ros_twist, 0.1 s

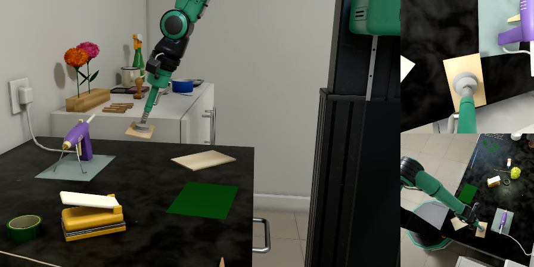R 10 -582 58, -3 -35 -94, 2 -94 35, 0. Camera 955 -309 313, -96 -12 -25, -13 99 1

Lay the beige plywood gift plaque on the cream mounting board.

twist: {linear: {x: 0.007, y: 0.000, z: 0.006}, angular: {x: 0.00, y: 0.00, z: 0.00}}
gripper: {position: 0.000}
